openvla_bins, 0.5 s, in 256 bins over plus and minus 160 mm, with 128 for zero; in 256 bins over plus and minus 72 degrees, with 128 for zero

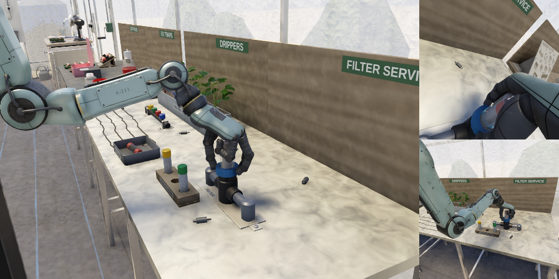R 45 66 949, 5 93 35, 94 8 -34, 51, tips 20 20 149, 31 90 150, 9 91 150, -14 52 67. Base. Camera 500, -5 -94 -35

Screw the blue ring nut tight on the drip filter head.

128 129 128 131 192 152 79 128 128 128 128 128 128 128 128 128 128 128 128 128 128 128
